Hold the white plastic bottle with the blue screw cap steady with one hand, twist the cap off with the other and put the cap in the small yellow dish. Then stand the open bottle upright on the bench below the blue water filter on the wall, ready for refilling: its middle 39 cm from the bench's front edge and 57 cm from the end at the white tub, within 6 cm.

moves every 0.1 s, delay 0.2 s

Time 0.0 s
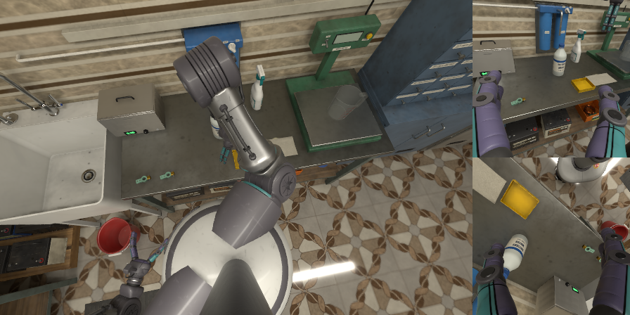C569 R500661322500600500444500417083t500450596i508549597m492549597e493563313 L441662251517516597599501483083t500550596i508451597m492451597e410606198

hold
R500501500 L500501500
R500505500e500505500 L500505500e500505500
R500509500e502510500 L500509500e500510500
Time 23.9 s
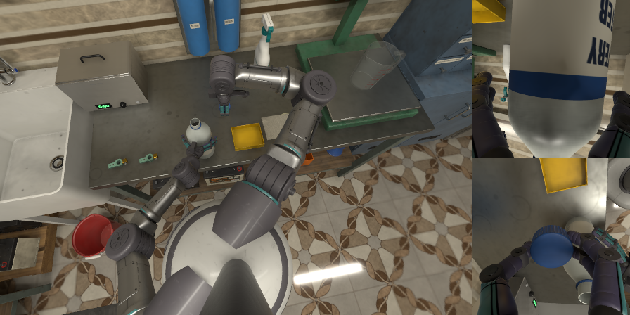C569 R497637349497598518491517402027t500480595i508518597m492518596e552608333 L472662332511543590401500512083t500563587i508441591m492441591e439636246

R529521507503544510500e522528477 L494489453t500499501
R528532505503542510500e524522473 L494485452
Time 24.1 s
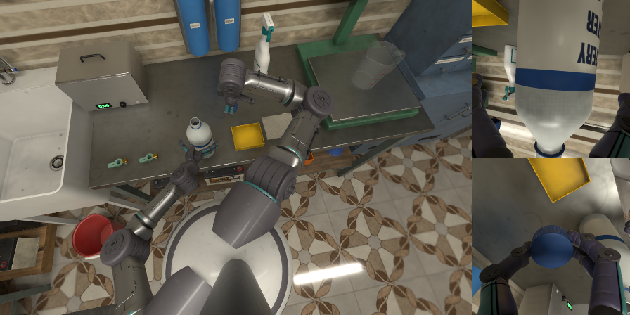C569 R503641351496598521458518411027t500480595i508518597m492518596e555617330 L471661325511543590401500512083t500564586i508438589m492438589e435638241

R525542503503538509500 L495483459
R517552499501526506500 L497486471
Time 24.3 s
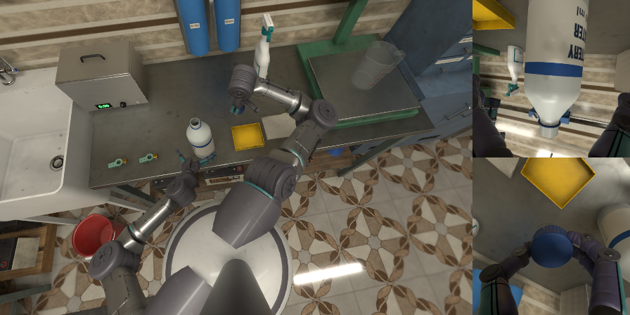C569 R509647353496597524431515429027t500480595i508518597m492518596e561622324 L470658315511543590401500512083t500563587i508437589m492438588e429638234

R509557496499513503500 L498491482
R504559494497505501500e503513488 L499495491
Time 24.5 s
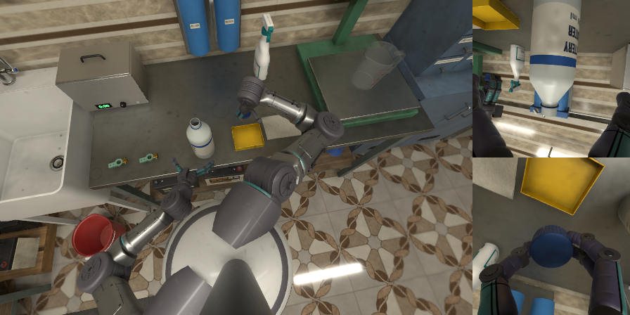C569 R513658353497597526417512446027t500480595i508518597m492518596e564627318 L469655308511542590401500512083t500563588i508437588m492438588e426638229

R502557494497501500500e498514493
R501547495497500499500e495511497
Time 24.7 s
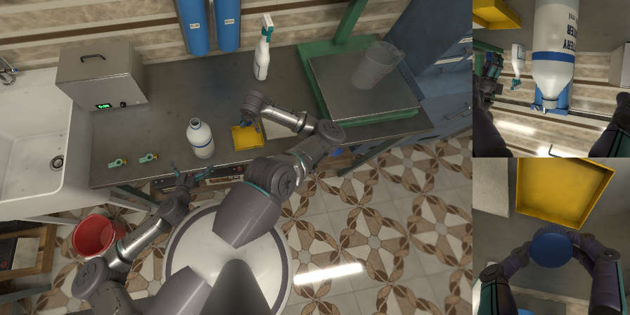C569 R514671352497597524414510449027t500480595i508518597m492518596e565630316 L469653306511542590401500512083t500563588i508437588m492438588e425637228

R501537497496500499500e494508500
R500526499496500500500e494506502
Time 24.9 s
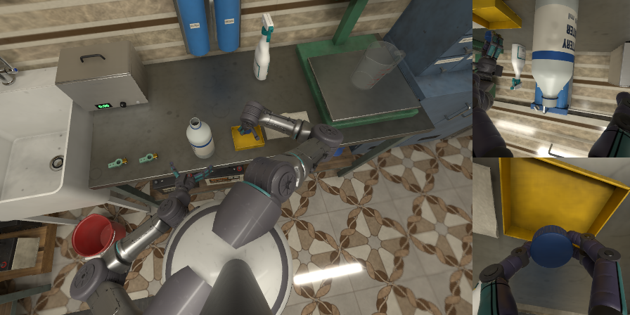C569 R515682350498598522414510449027t500480595i508518597m492518596e564632315 L469653305511542590401500512083t500563588i508437588m492438588e425637228

R500517500497500500500e495505502
R500508500
